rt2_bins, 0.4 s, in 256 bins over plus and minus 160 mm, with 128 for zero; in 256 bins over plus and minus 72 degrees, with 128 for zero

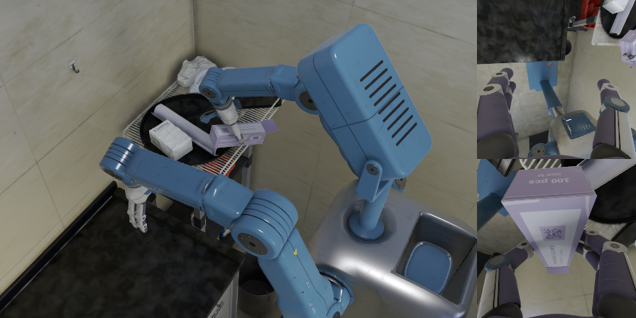R 569 -252 1194, -19 -25 -95, 77 -64 1, 51, tips 0 -36 145, 12 32 146, -12 32 147. L 538 186 1358, -1 -33 -94, -1 -94 33, 126, tips 0 75 145, 12 -74 147, -12 -74 147. Camera 24 720 2338, 32 -58 -75, -86 -51 3

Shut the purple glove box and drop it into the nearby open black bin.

0 101 154 130 132 127 72 182 128 128 128 128 128 128 128 128 128 124 115 91 114 127 128 0 128 128 128 128 128 128 128 128 128
